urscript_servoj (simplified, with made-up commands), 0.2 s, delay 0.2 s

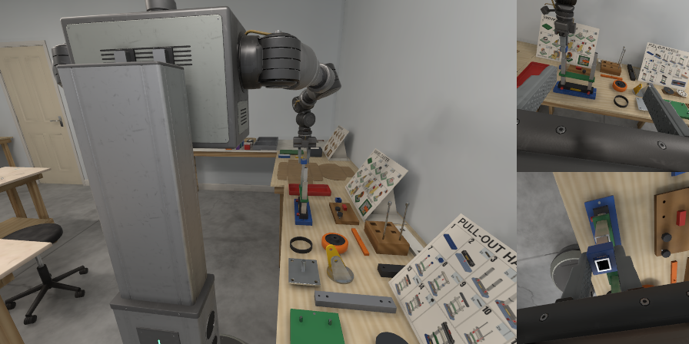R joints 87 28 -115 55 -67 13 -61, 631 -366 1019, -1 0 -100, 2 -100 0, 29. L joints 82 47 -119 111 12 25 -113, 469 72 1188, 0 -99 -15, -100 0 0, 110. Torso joints 934. Base. Camera -522 -293 1353, 94 13 -33, 13 -99 -2
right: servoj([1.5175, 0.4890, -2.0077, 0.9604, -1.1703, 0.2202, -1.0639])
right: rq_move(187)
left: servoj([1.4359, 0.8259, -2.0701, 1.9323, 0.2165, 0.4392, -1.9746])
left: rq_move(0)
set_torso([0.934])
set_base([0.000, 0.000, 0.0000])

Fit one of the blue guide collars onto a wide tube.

right: servoj([1.4959, 0.4789, -2.0120, 0.9347, -1.1524, 0.2216, -1.0720])
right: rq_move(254)
set_base([0.000, 0.000, 0.0001])
